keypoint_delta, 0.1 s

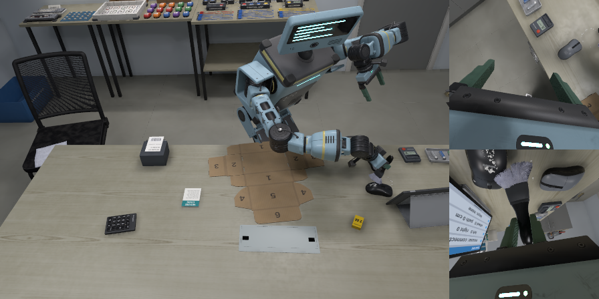R 615 1052 1051, 70 69 20, -27 0 96, 24. L 643 892 1373, 48 86 -15, -68 26 -69, 110. Base. Camera 1169, -4 66 75, 100 6 0

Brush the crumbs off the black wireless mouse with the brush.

R484512495494499522506499477 L500500499500501501500500501 B500500500
